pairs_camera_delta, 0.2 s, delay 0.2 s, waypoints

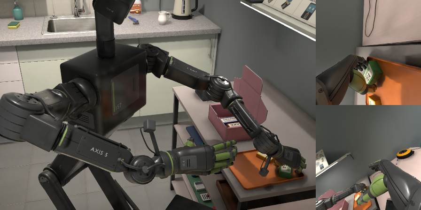R 142 100 906, 48 -21 85, 87 5 -49, 96, tips 15 -12 123, 21 106 124, 4 106 125, -13 107 122, -28 104 102. L 515 249 1361, 21 41 89, -93 -20 31, 59, tips 15 -10 124, 21 -84 126, 4 -84 125, -12 -84 122, -28 -87 110. Base. Camera 897, 2 -87 -49

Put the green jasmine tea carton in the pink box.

R: position x=+1 y=+1 z=+0 rotation rx=-0.1 ry=+0.0 rz=+0.0 | L: position x=+0 y=+1 z=+1 rotation rx=+0.0 ry=-0.6 rz=+0.0 grip=-13 thumb thumb_x=+0 thumb_y=-7 thumb_z=+0 index index_x=+1 index_y=+5 index_z=+0 middle middle_x=+0 middle_y=+9 middle_z=+0 ring ring_x=+0 ring_y=+9 ring_z=+0 little little_x=+0 little_y=+8 little_z=-1 | base forward=+0 left=+0 turn_left=-0.1
